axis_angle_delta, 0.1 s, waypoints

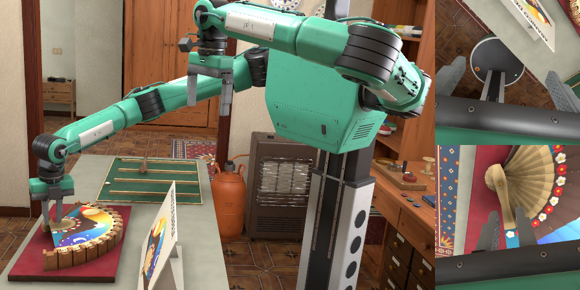R 739 -360 87, -1 -2 -100, -98 21 0, 23. L 499 -8 460, 0 0 -100, 0 -100 0, 110. Base. Camera 1213 806 672, -65 -70 -27, -74 66 7

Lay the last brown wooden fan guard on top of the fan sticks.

right position: -1.3 -1.5 2.0; rotation: 0.49 0.60 -0.64 0.1
left position: -0.1 0.0 0.0; rotation: 0.90 0.43 -0.02 0.1
